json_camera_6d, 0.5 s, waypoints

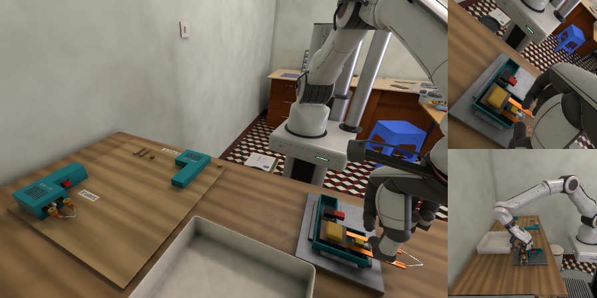R 278 170 396, -6 93 37, 41 -32 85, 14, tips 24 41 154, 25 91 156, 9 62 105, -14 57 94, -30 56 85. Base. Camera 433, 0 -86 -51
{"arm": {"position": [0.278, 0.170, 0.396], "rotation": [-0.910, -0.201, 0.362, 0.410, -0.321, 0.854], "gripper": 0.014, "thumb": [0.024, 0.041, 0.154], "index": [0.025, 0.091, 0.156], "middle": [0.009, 0.062, 0.105], "ring": [-0.014, 0.057, 0.094], "little": [-0.030, 0.056, 0.085]}, "base": [0.000, 0.000, 0.000]}

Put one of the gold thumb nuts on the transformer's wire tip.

{"arm": {"position": [0.089, 0.131, 0.440], "rotation": [-0.917, -0.232, 0.326, 0.356, -0.104, 0.929], "gripper": 0.013, "thumb": [0.024, 0.042, 0.155], "index": [0.024, 0.091, 0.157], "middle": [0.009, 0.062, 0.106], "ring": [-0.014, 0.057, 0.094], "little": [-0.030, 0.056, 0.085]}, "base": [0.000, 0.000, 0.000]}
